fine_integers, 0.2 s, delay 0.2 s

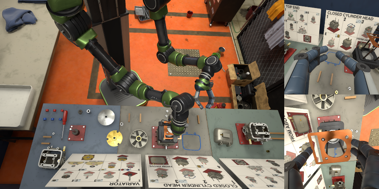R 679 -1 247, -3 4 -100, -87 49 4, 90, tips 0 -54 145, 12 53 147, -12 53 147. L 656 224 261, 85 -33 -41, -37 -93 -1, 18, tips 0 18 146, 12 -17 147, -12 -17 146. Base. Camera 740 -253 1080, -34 23 -91, 48 88 4
67947,-88,24749,15809,-27085,-771,9021,0,-5400,14542,1152,5333,14657,-1151,5329,14679,65622,22370,26134,24389,-4704,15762,1817,0,1844,14567,1151,-1681,14682,-1151,-1684,14638,0,0,0

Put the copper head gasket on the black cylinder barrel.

67932,-108,24272,15811,-27088,-773,7526,0,-4932,14645,1151,4884,14744,-1152,4879,14727,65635,22385,26126,24401,-4718,15766,1796,0,1837,14571,1151,-1669,14687,-1151,-1695,14634,1,16,2
